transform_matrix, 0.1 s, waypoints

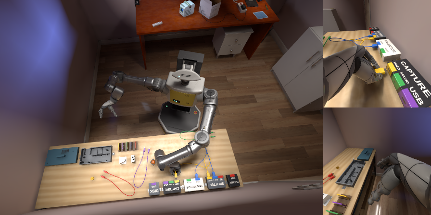R 465 -541 243, 55 15 -82, 25 -97 0, 104, tips 9 -10 133, 25 112 135, 6 113 135, -11 113 131. L 733 88 34, 54 21 -82, 37 -93 1, 7, tips 16 -34 134, 17 -67 135, 7 -48 68, -11 -46 60. Base. Camera 806 35 1335, -43 -15 -89, -26 96 -3
right matrix: 0.794 0.254 0.552 0.465 0.207 -0.967 0.148 -0.541 0.572 -0.004 -0.820 0.243; gripper: 0.104; thumb: 0.009 -0.010 0.133; index: 0.025 0.112 0.135; middle: 0.006 0.113 0.135; ring: -0.011 0.113 0.131
left matrix: 0.756 0.374 0.537 0.733 0.312 -0.927 0.207 0.088 0.576 0.012 -0.818 0.034; gripper: 0.007; thumb: 0.016 -0.034 0.134; index: 0.017 -0.067 0.135; middle: 0.007 -0.048 0.068; ring: -0.011 -0.046 0.060
base: 0.000 0.000 0.000

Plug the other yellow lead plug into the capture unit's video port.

right matrix: 0.794 0.254 0.552 0.465 0.207 -0.967 0.148 -0.541 0.572 -0.003 -0.820 0.243; middle: 0.007 0.113 0.135
left matrix: 0.760 0.383 0.526 0.736 0.290 -0.923 0.253 0.089 0.582 -0.040 -0.812 0.033; gripper: 0.000; thumb: 0.018 -0.046 0.131; index: 0.019 -0.055 0.132; ring: -0.011 -0.045 0.061
